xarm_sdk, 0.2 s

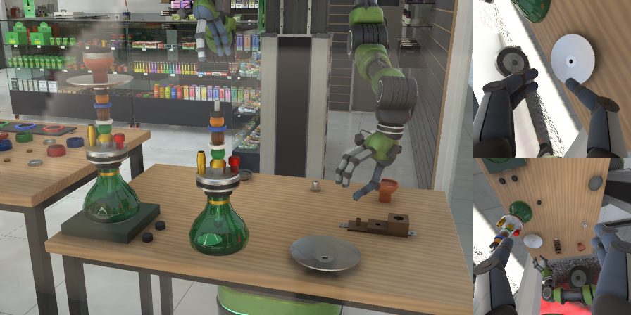R 466 -121 1142, 2 17 -98, -100 9 0, 126, tips 0 -72 145, 12 71 146, -12 71 147. L 638 268 869, 48 -51 -71, -48 52 -70, 42, tips 0 30 145, 12 -29 146, -12 -29 147. Base. Camera 1701 316 1277, -91 -27 -31, -29 96 0
right.set_servo_cartesian([466.1, -120.8, 1142.2, -180.0, 10.0, -95.2])
right.set_gripper_position(849)
right.move_thumb(0.0, -72.1, 145.3)
right.move_index(11.5, 71.0, 146.3)
right.move_middle(-11.5, 70.8, 146.6)
left.set_servo_cartesian([637.9, 267.8, 868.7, -135.4, 0.1, -136.9])
left.set_gripper_position(282)
left.move_thumb(0.0, 29.6, 145.1)
left.move_index(11.5, -29.4, 146.4)
left.move_middle(-11.5, -29.4, 146.5)
base.move(0.0, 0.0, 0.0)

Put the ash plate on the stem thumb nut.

right.set_servo_cartesian([466.4, -120.8, 1142.0, -180.0, 10.0, -95.3])
right.set_gripper_position(850)
right.move_thumb(0.0, -72.2, 145.1)
left.set_servo_cartesian([637.1, 272.0, 864.8, -134.9, -0.2, -134.9])
left.move_thumb(0.0, 30.4, 144.7)
left.move_index(11.5, -29.5, 146.3)
left.move_middle(-11.5, -29.5, 146.1)
